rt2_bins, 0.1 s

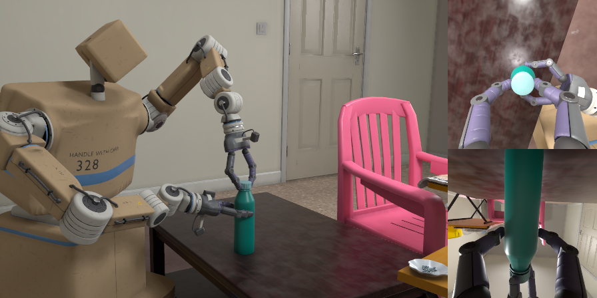R 503 168 508, 55 79 -26, -82 57 0, 52, tips 0 -36 145, 0 32 146. L 507 173 588, 25 -7 -96, -26 -97 0, 32, tips 0 25 145, 0 -23 146. Camera 1069 -1024 919, -46 87 -17, 89 46 0

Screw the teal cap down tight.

0 128 128 128 128 128 128 180 128 128 128 128 128 128 128 128 128 128 128 128 221 128 128 128 128 128 128
